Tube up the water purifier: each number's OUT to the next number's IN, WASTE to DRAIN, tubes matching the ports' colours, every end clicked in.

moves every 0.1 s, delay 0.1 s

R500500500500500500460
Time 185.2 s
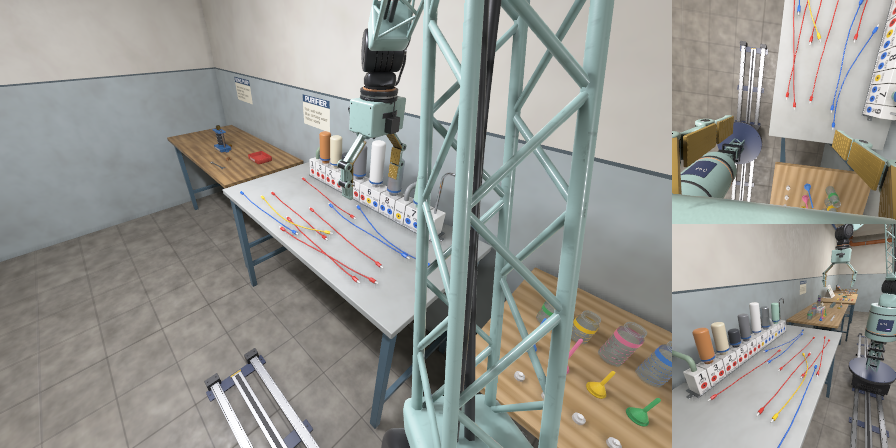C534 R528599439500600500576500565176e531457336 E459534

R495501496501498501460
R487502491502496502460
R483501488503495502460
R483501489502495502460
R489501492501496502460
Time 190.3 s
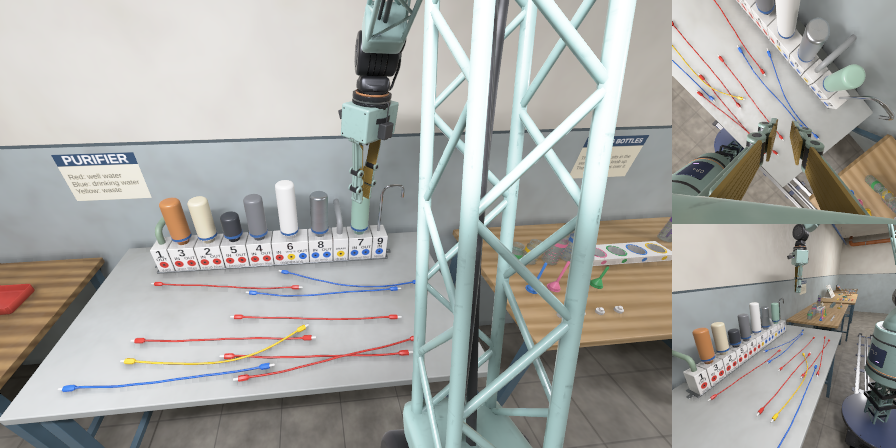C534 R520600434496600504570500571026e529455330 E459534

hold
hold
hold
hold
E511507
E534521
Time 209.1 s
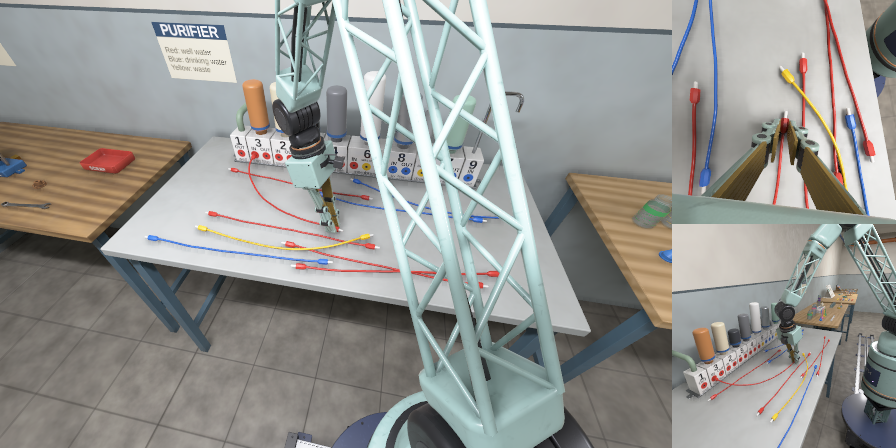C545 R499658409523597489457500410015e505477357 E476545

R498464502500498500500
R496459507500495500500
R489459515499487499500
R482467524499479499500
R477480530499475499500
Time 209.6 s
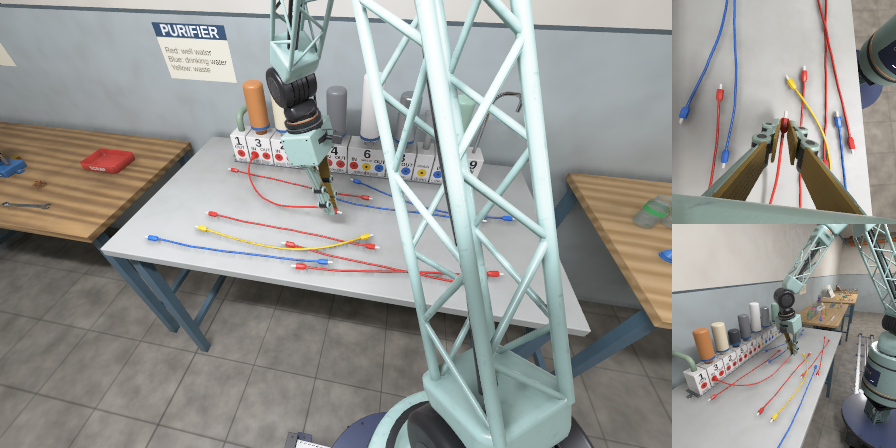C545 R496638414524597492470500405014e506469347 E476545

R477491532500474499500
R476498533501473500500
R476500532501472500500
R476501532502472501500
R477501533502472501500
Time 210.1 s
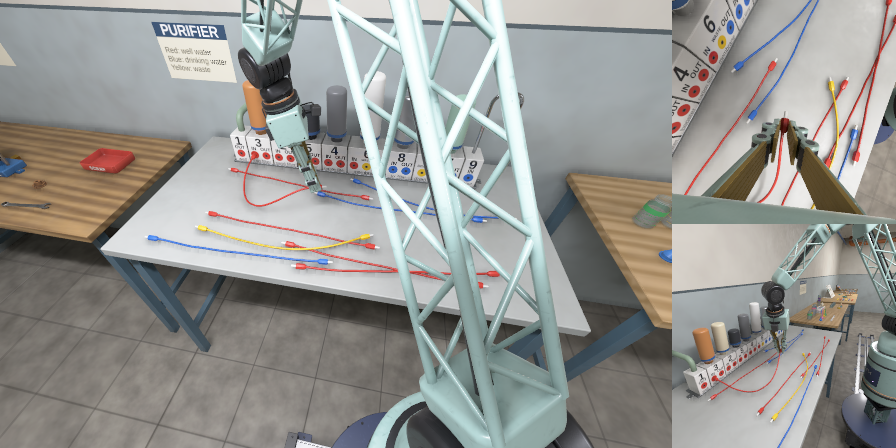C545 R483634431526596503519498402014e500473350 E476545

R477501533501472501500
R476501533501472501500
R477501533502472501500
R477501533502472501500
R477501534502472501500
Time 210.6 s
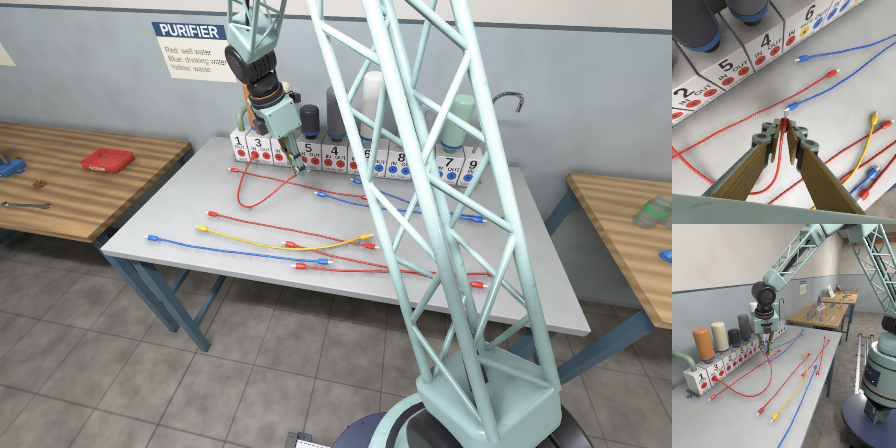C545 R471634449521597515565498424014e495478355 E476545

R478501534501472501500
R478502534502472501500
R479507535502473502500
R481512535502476502500
R485519533501479501500
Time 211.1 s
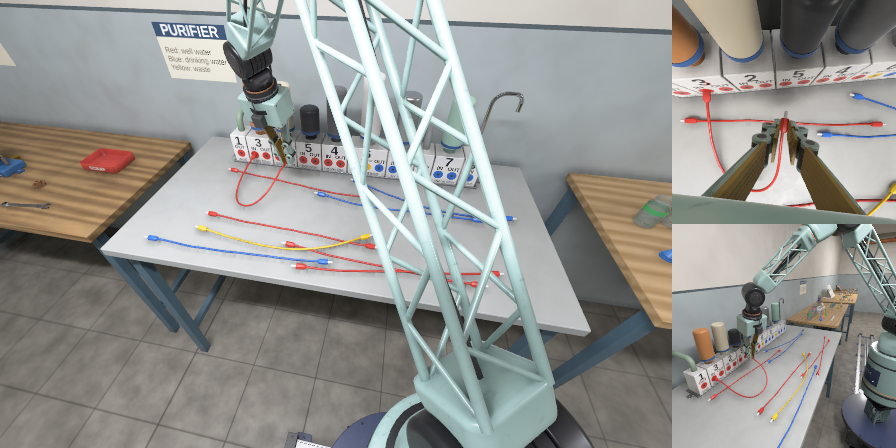C545 R460636467510597523594498465015e494485363 E476545

R492526526501487501500
R499529519
R503524515
R503517513
R502508507
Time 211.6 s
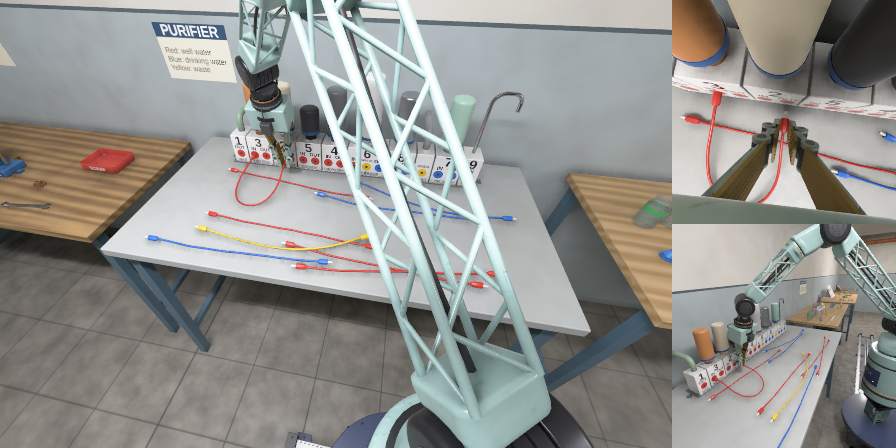C545 R458648479506597525598499480015e492495373 E476545

hold
hold
hold
R501500504
R501499508
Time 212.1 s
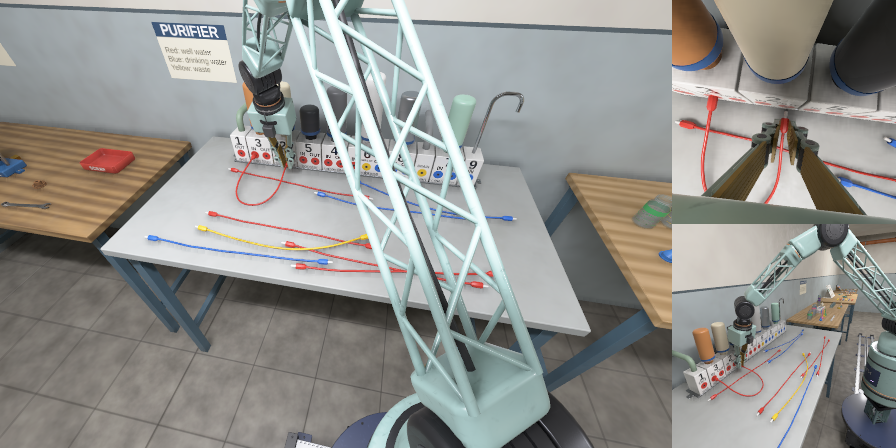C545 R458649480506597525598500480015e492496374 E476545

R501500509
R502500509
R502500509
R502500511502500500500
R502500512503500500500
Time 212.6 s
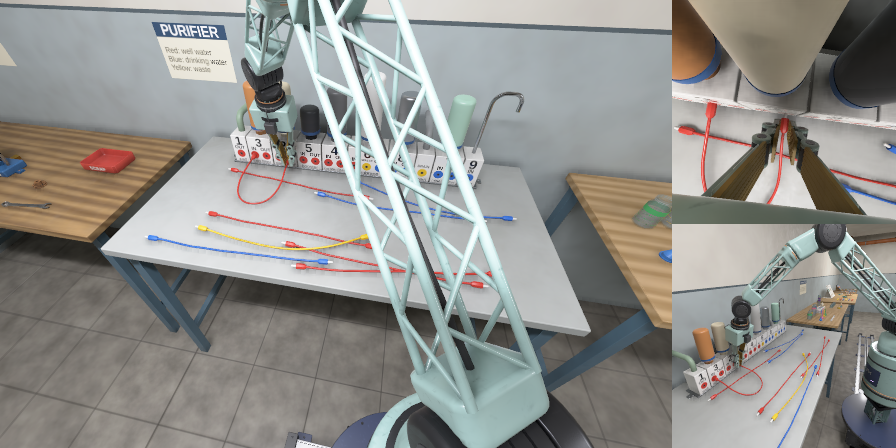C545 R459649484506597524598499480015e493498376 E476545

R503500513504500500500
R503500515505499500500
R502500513
hold
hold
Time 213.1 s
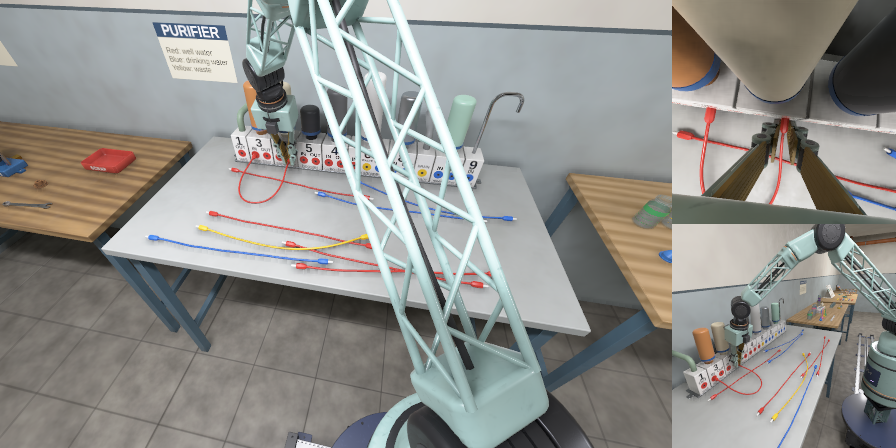C545 R459649486506596526598499480015e493499377 E476545

R501500509503500500500
R501500506502500500500
R501500503
R501500500501500501500
hold
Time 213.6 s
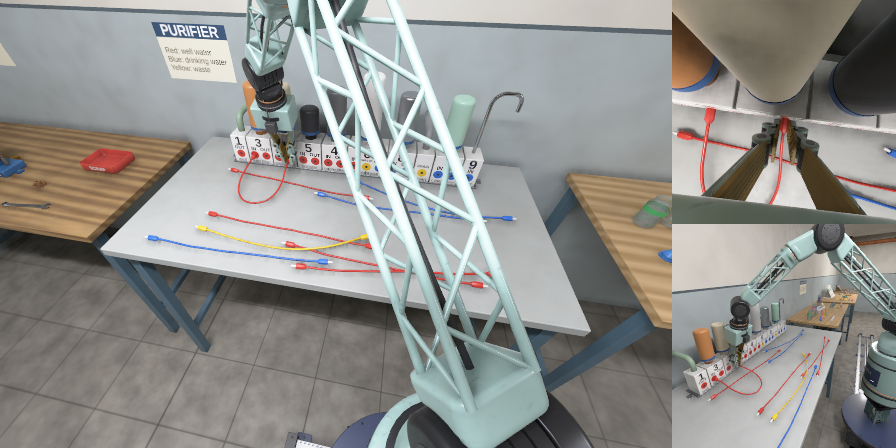C545 R459649486506596526598500480015e493498376 E476545

R501500500500500500500
hold
hold
R501500500500500500512
hold
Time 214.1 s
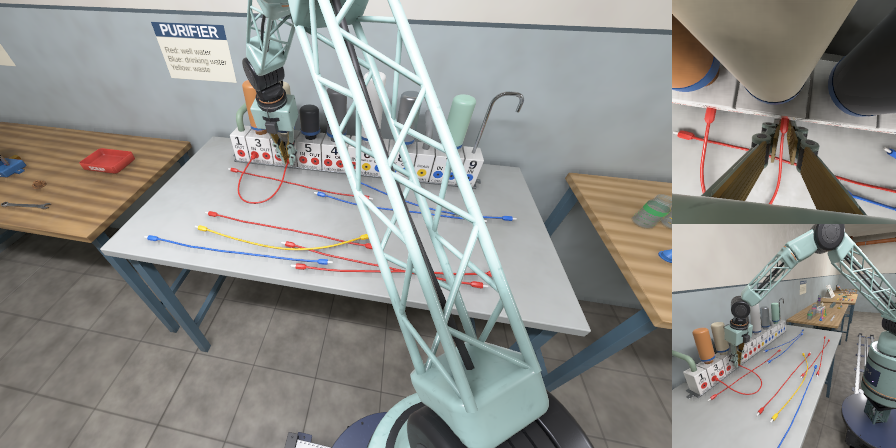C545 R459649486505597526598500480015e493498376 E476545

hold
hold
hold
hold
R500498500
R499490497
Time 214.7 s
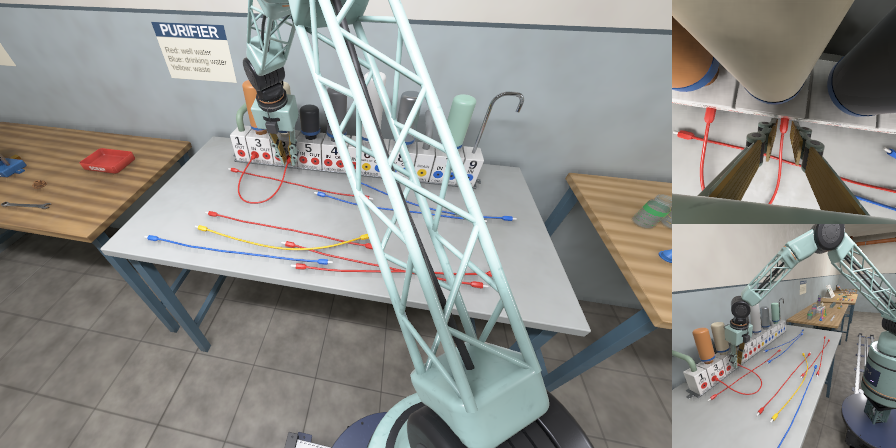C545 R459649486505597526598500480027e493498376 E476545

R498480494500499500500
R492470491500495500500
R485467491500490500500
R477474493499482500500
R472484497499476500500
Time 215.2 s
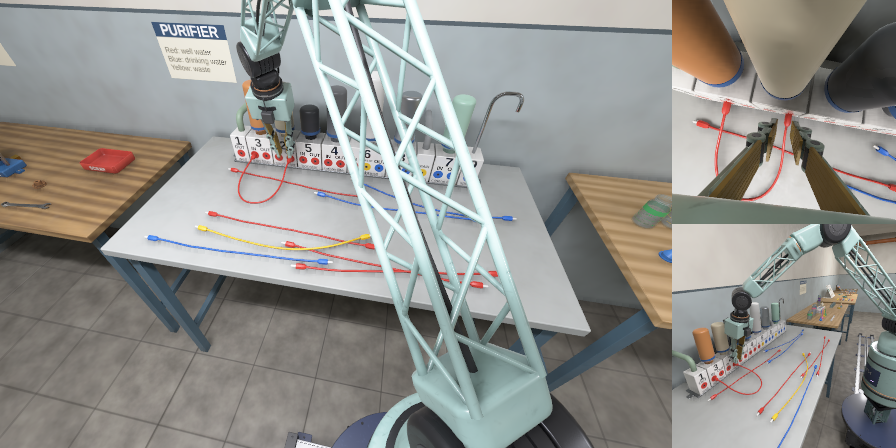C545 R454636482502596527600500491027e494490369 E476545

R469494500499474500500
R469498501500473500500
R469501503500473501500
R469501503500473501500
R469500503500473501500
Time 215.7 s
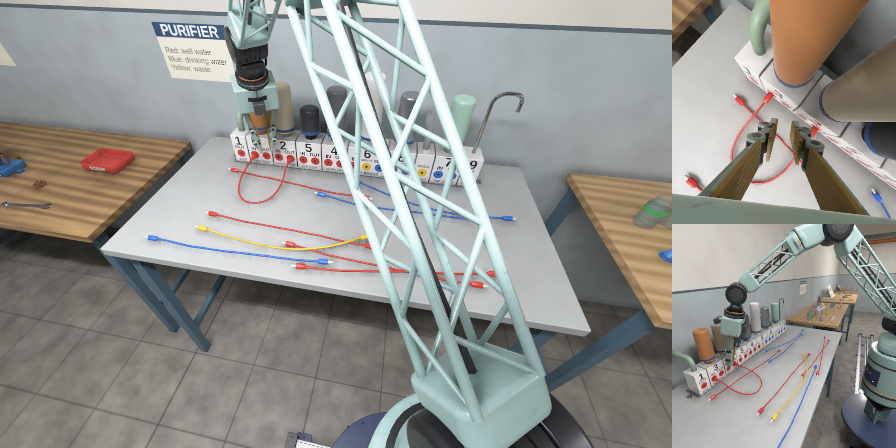C545 R438633482491597524592499540027e490494370 E476545

R469500502500473501500
R469501503500474502500
R468501503500474502500
R469503503500473501500
R469507503500474501500
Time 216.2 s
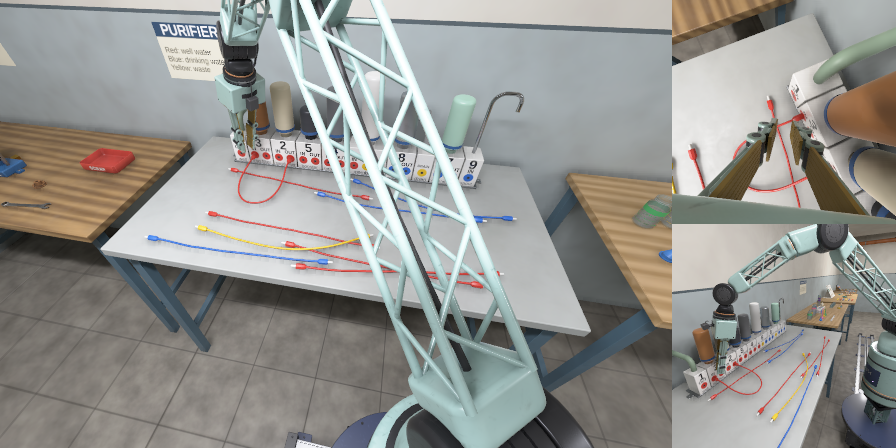C545 R421633484481597516561499579027e485502376 E476545

R472516503500477501500
R477523503500481502500
R487525502500489502500
R496520501500496502500
R500510500
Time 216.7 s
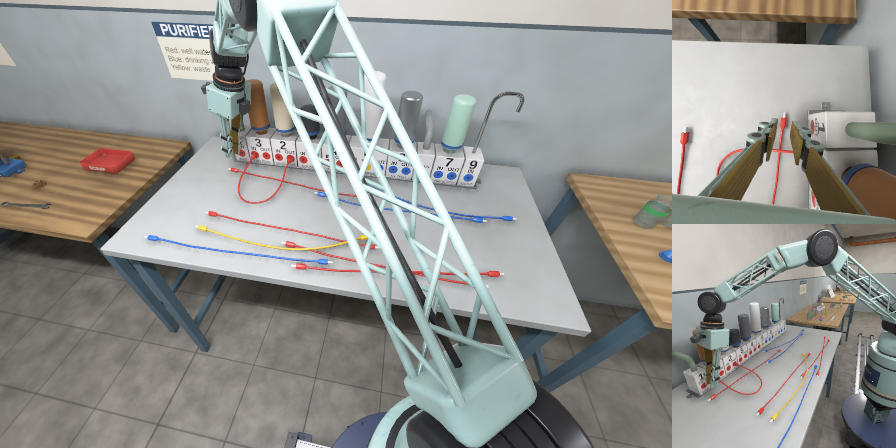C545 R409643485477597508531500595027e480514383 E476545

hold
hold
hold
hold
hold
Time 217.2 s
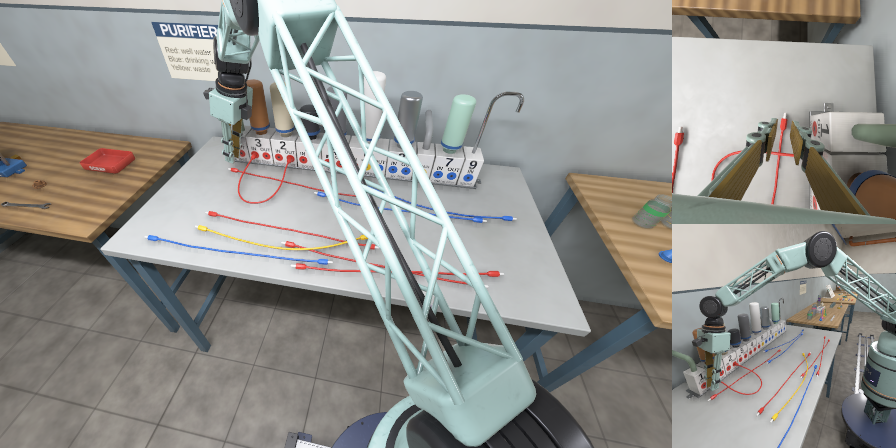C545 R409644485475597508531500595027e480514383 E476545

R500510500
R500521500
R500528501500499500500
R500526501
R500519500
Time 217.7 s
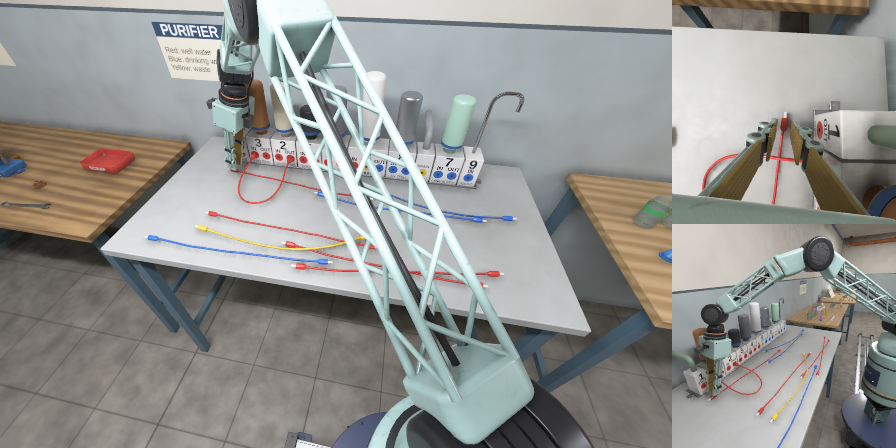C545 R409655485475597508530500595027e479519386 E476545

R499513500
R500505500
R500502500
R500501500500500500490
R500501500500500500473
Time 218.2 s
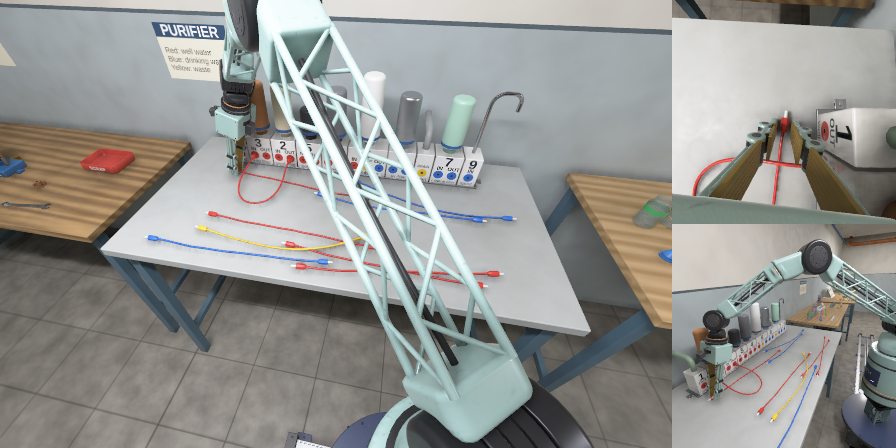C545 R409658485475597508531500595027e478521387 E476545

hold
hold
hold
hold
hold
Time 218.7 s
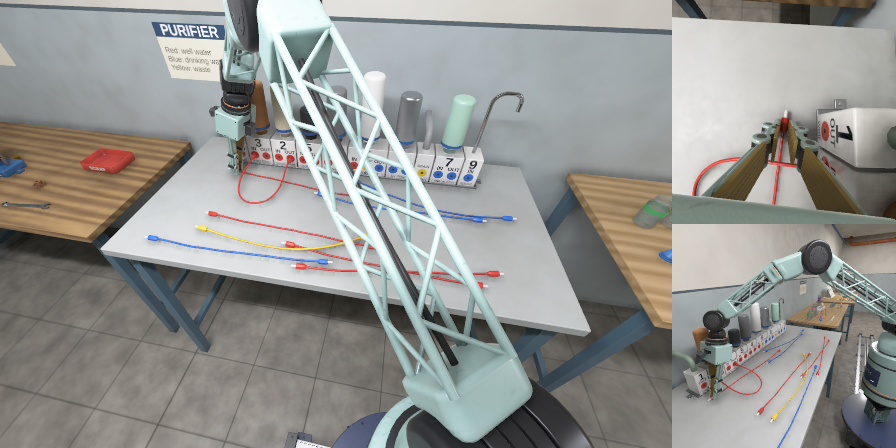C545 R409658485475597508531500595015e479520387 E476545

hold
R500489500
R500476500
R501461499500502499500
R503457499500506499500
R508459497500514500500
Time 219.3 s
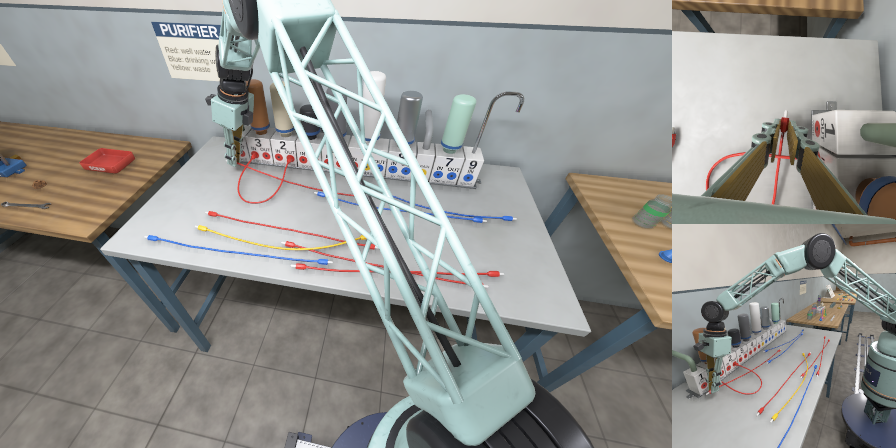C545 R410644485476597510535499594015e481513382 E476545

R513467495500522500500
R515480493499526500500
R516490493499527499500
R516498494499527499500
R515500493500527498500
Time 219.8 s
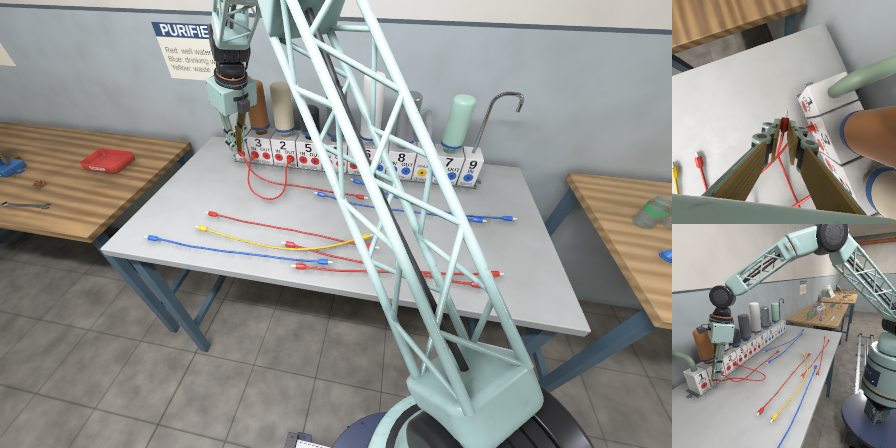C545 R418634482481596519574501568015e484500373 E476545

R515499493500527498500
R514500494500527498500
R515500495499528499500
R515500495499528499500
R515502495500527499500
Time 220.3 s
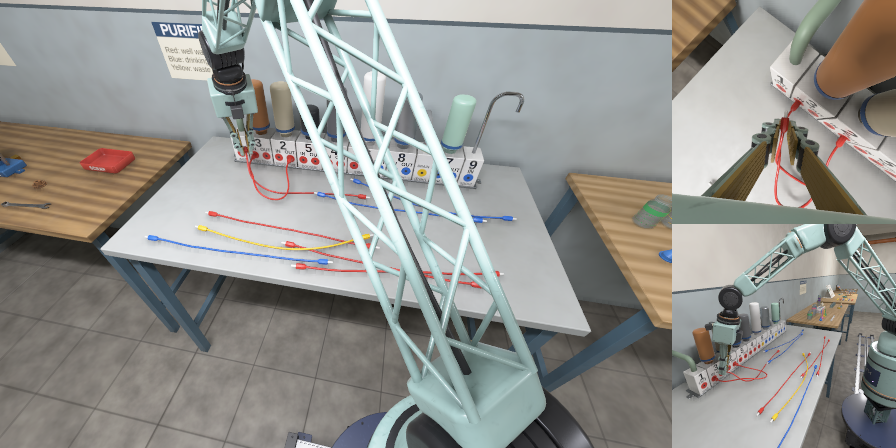C545 R426634479493596526598501522014e483495368 E476545

R515504496500527499500
R515511499500526499500
R514518503499522499500
R509526509500513499500
R505528513500505499500
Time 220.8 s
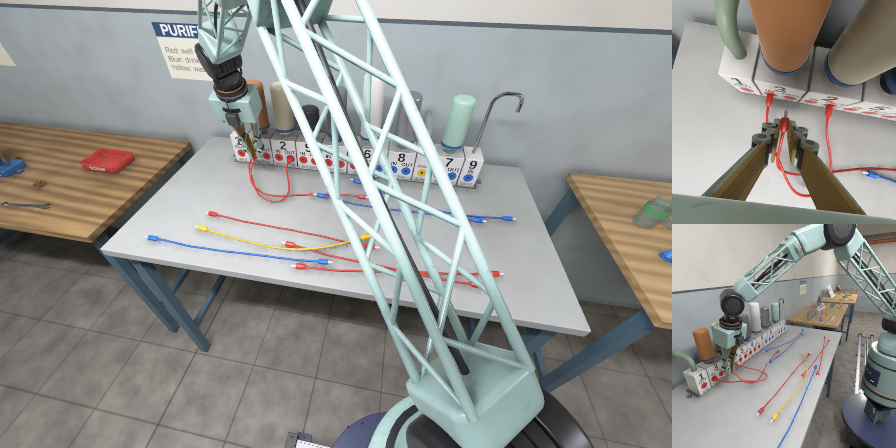C545 R433642479505597525598500481014e480499370 E476545

R503524515
R503516513
R501506508
hold
hold
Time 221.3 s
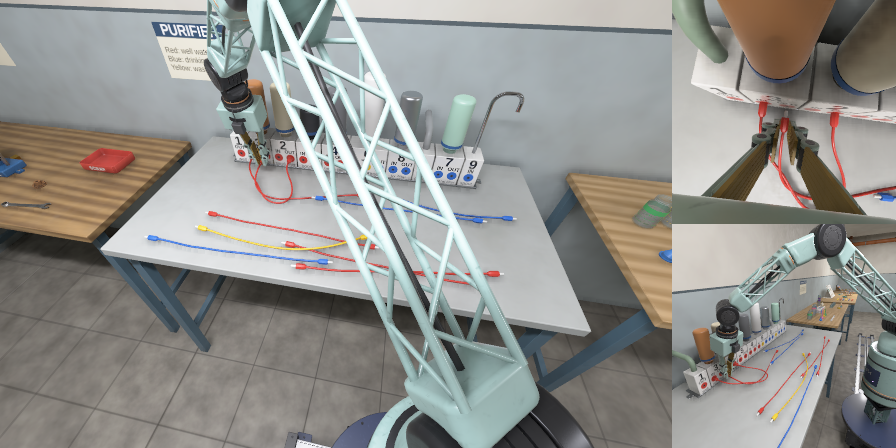C545 R434649485506597525598500480014e479506376 E476545

hold
hold
hold
R501500501
R501500504
R502500507
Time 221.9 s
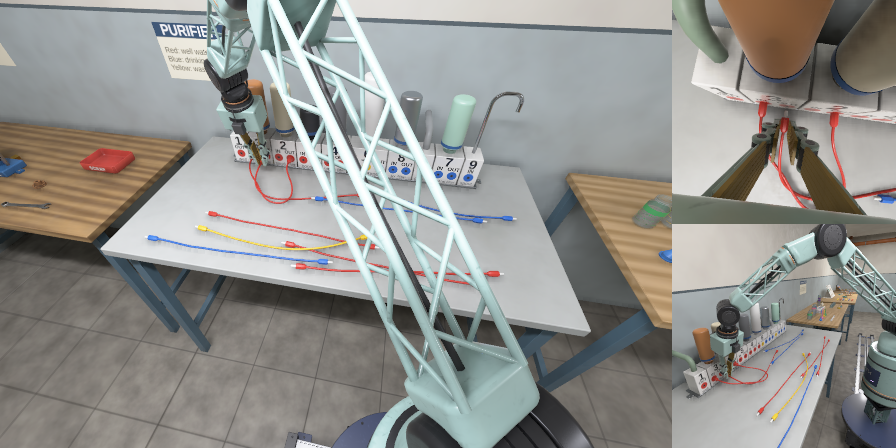C545 R434649485506596526598500480014e479506376 E476545

R502500509499500500500
R502500509
R501500510
R502500511502501500500
R502500513503500500500
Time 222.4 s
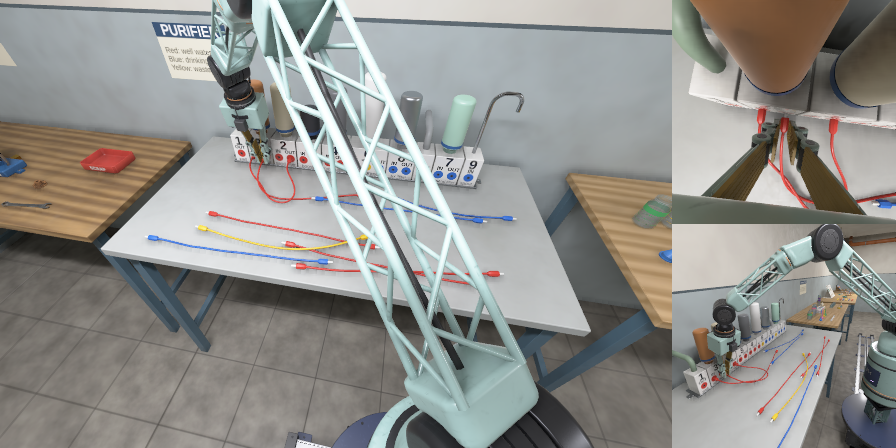C545 R435649489506597524598499480014e480509379 E476545

R502500514504500500500
R503500516505500500500
R503500516506499500500
R502499515
R501498510
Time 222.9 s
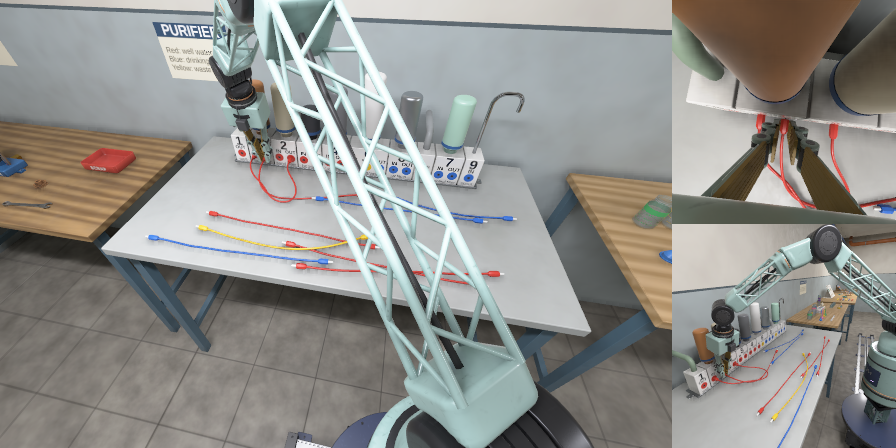C545 R436649491505596526598500480015e480509380 E476545

R501498507502500499500
R500498503501500500500
R500498500501500500500
R500498497501500500500
hold
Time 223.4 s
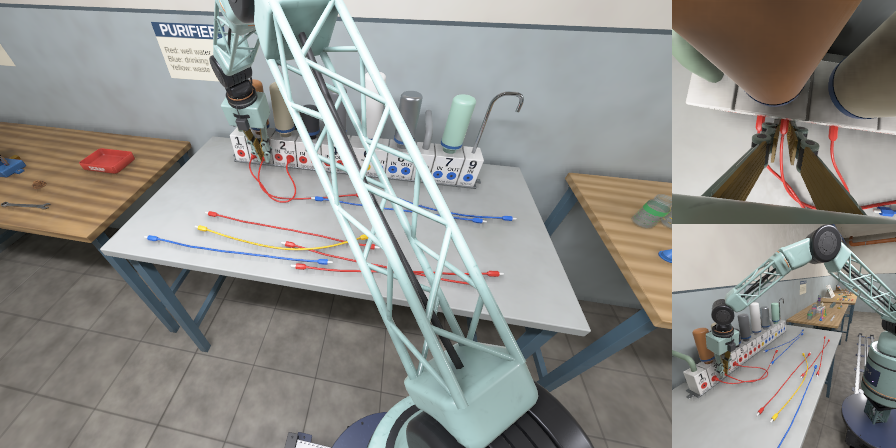C545 R435649491505597525598500480014e480509379 E476545

R501498497
hold
hold
R501499499
R501500500499500500512
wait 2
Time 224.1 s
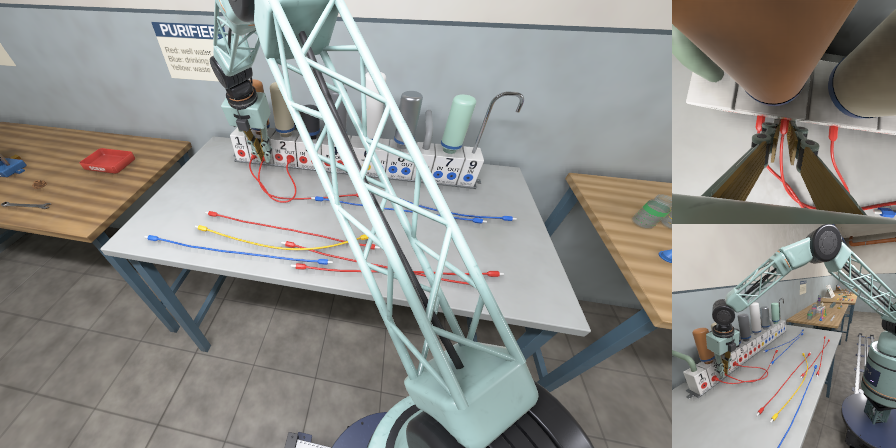C545 R436649491505597525598500480016e481509379 E476545

hold
R500499500
R499490497
R500480493500501500500
R505470488500504500500
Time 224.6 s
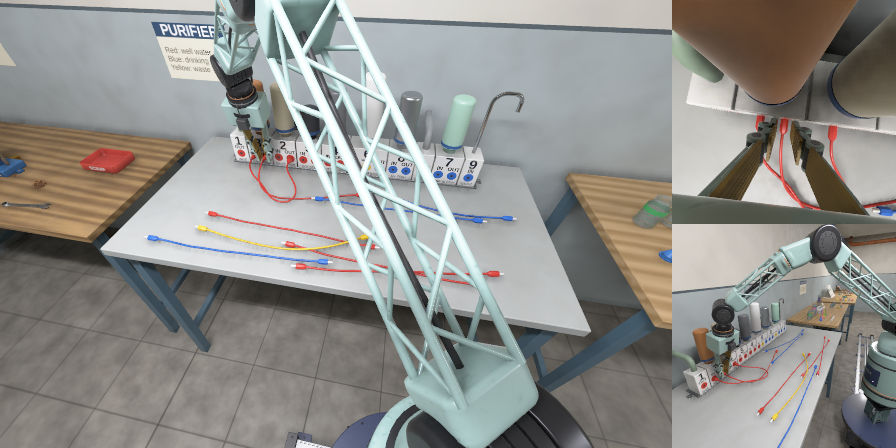C545 R436647490505597525598500480027e481507377 E476545

R513468484500507499500
R526473480500512499500
R538483478499517500500
R547492478499521500500
R550496478499523499500
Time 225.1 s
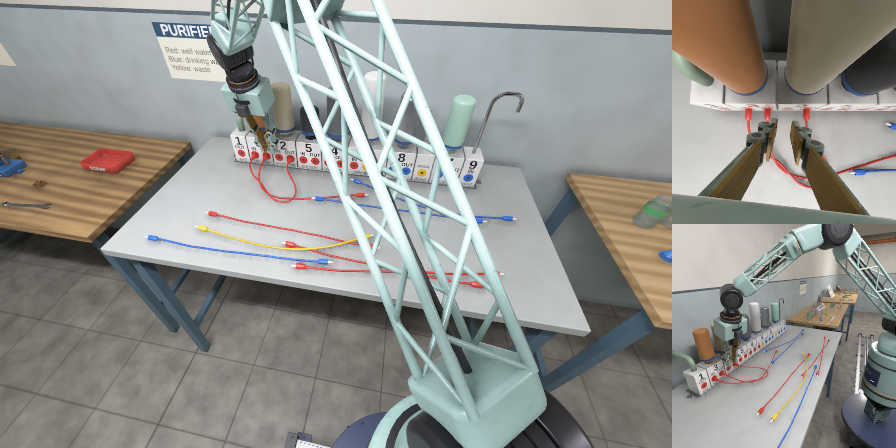C545 R448634480510596525592501460027e489492368 E476545

R552499478498524499500
R553500477498524499500
R553500478498524499500
R553500478498525498500
R554501478498525498500
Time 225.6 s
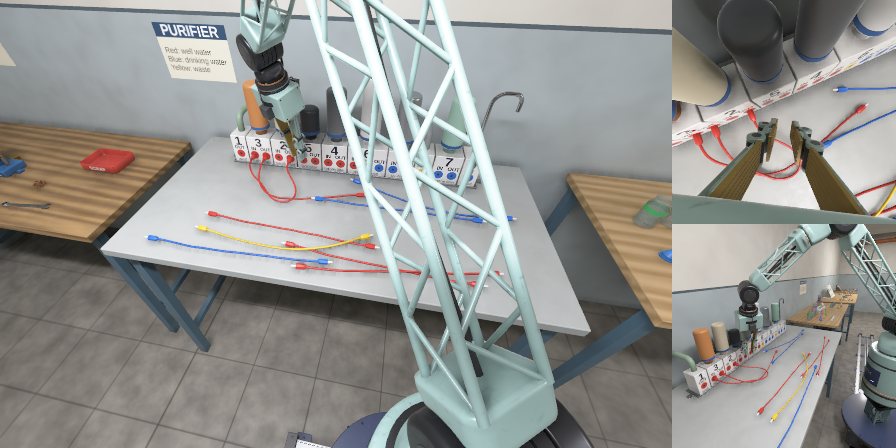C545 R476633468518597518566502425027e501483363 E476545

R553501477498524499500
R554500478498524499500
R553502479498524498500
R552505479498524498500
R549508480499522499500
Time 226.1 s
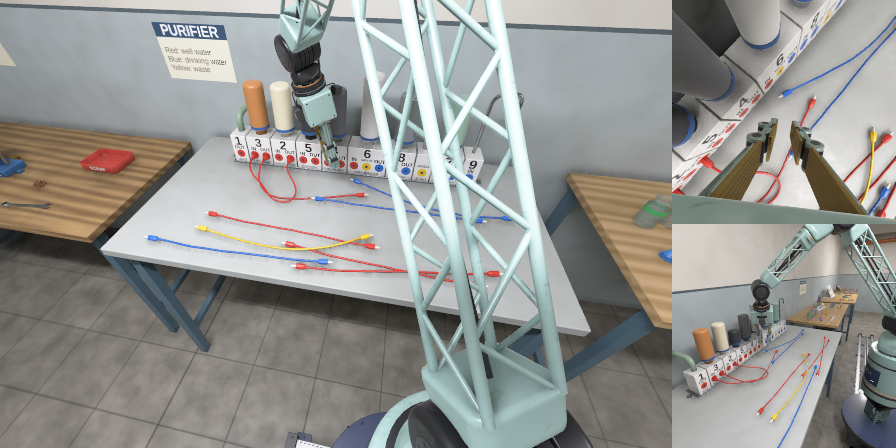C545 R504633455524597508527501404027e514477361 E476545

R542515483499519499500
R533522487499515498500
R519524493498509498500
R507520497
R501511500
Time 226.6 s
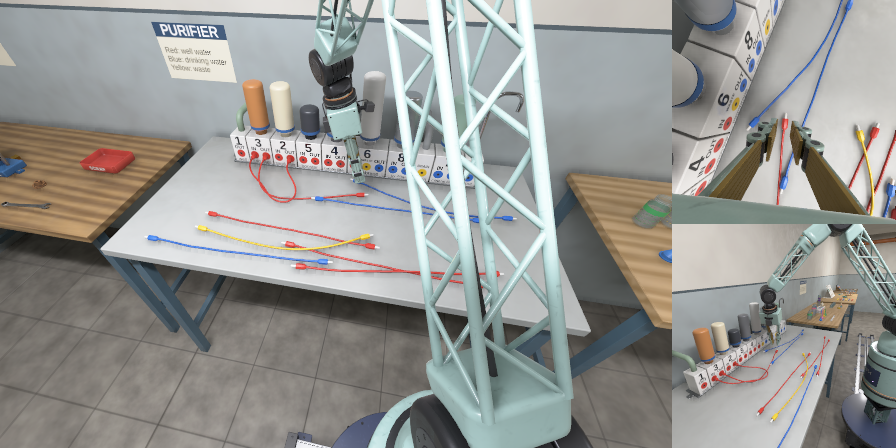C545 R521643448525597500500500400027e519480365 E476545

R500504500
hold
hold
R500510499
R499521499
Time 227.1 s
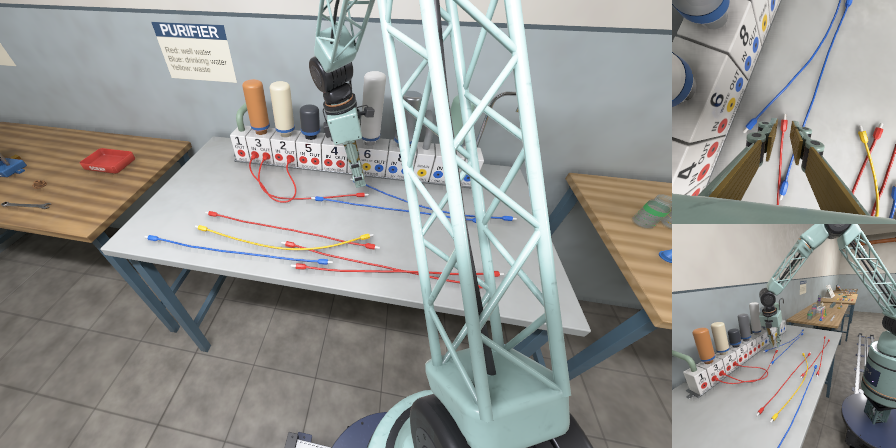C545 R521645448526597500500500400027e519481367 E476545

R499528499
R499525499
R499520499
R500513500
R500505500
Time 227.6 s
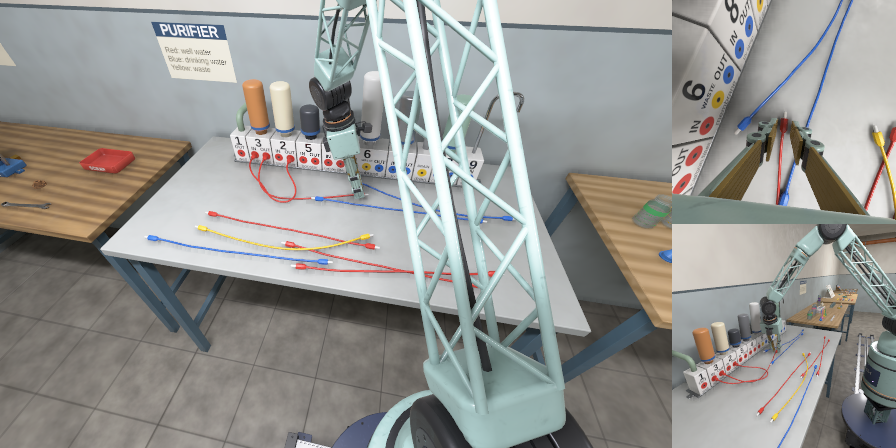C545 R521657448526596499500499400027e517487373 E476545

R500502500
hold
R500501500500499500473
hold
R500501500500500500500
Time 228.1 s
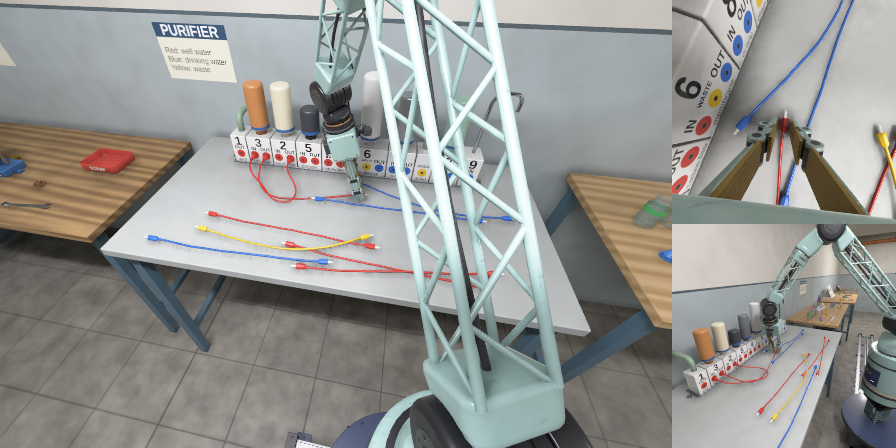C545 R521658448526597500501500400027e517487373 E476545

hold
hold
hold
hold
hold
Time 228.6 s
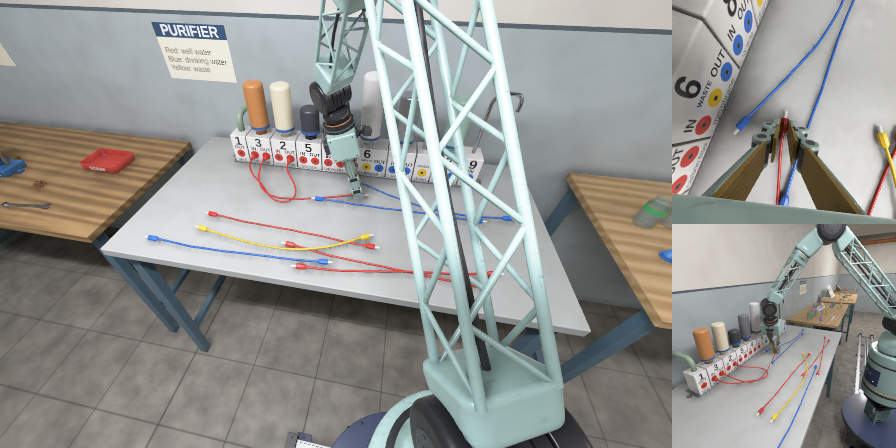C545 R521658448526597500501500400015e517487373 E476545

R500488500
R500475500
R498460501500497500500
R494454504500493500500
R487458506499484500500
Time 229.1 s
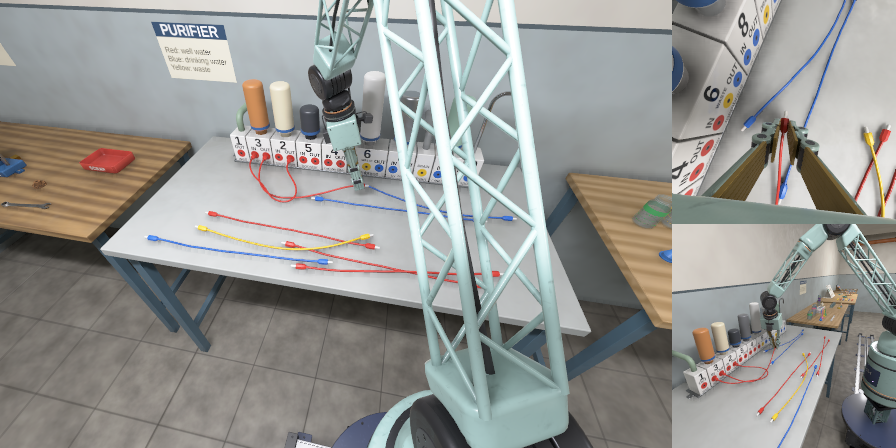C545 R520643448526597502506501400015e519479364 E476545

R481470509499476499500
R478485512500472499500
R478494512501471500500
R478499512501471501500
R478500512500471501500
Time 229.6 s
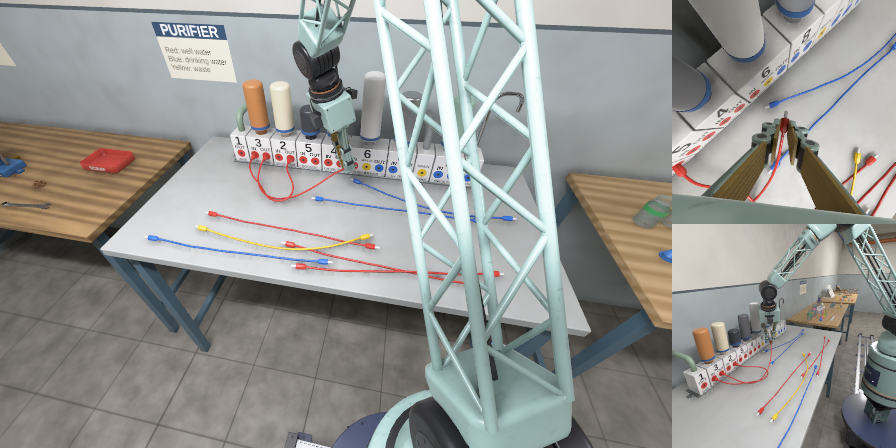C545 R509634454523596514554499416015e515474358 E476545

R478500512500471501500
R479501512501471501500
R479501512501471501500
R479503513501472501500
R480509516500473501500
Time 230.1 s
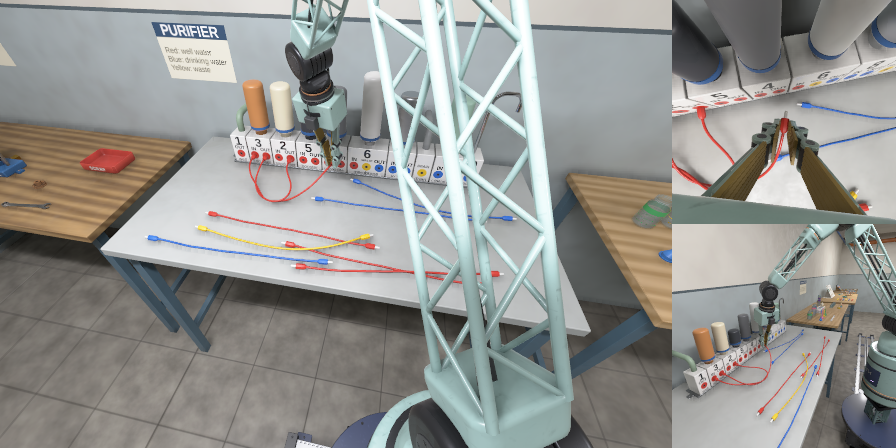C545 R497635461513596523590499456015e513475358 E476545

R483515518500475501500
R491525519500484502500
R498530517501494502500
R502526516
R503517514
